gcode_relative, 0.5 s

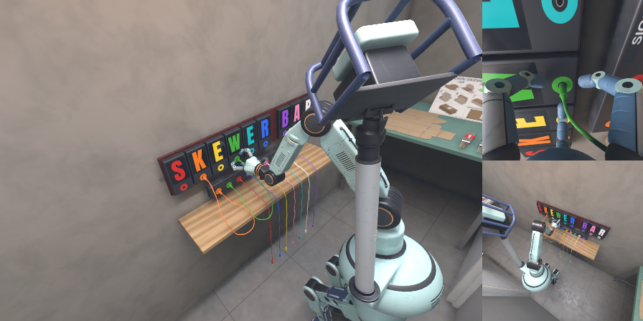R 613 132 1001, 100 5 -7, -9 52 -85, 53, tips 0 -34 135, 30 17 135, -30 18 135. Base. Camera -203 681 1661, 68 -47 -56, -62 -78 -10

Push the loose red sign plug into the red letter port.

G91 G1 X-34.3 Y-0.3 Z-0.9 A0.2 B0.4 C-0.5 S53.7
M100 (index) -0.2 -0.3 0.9
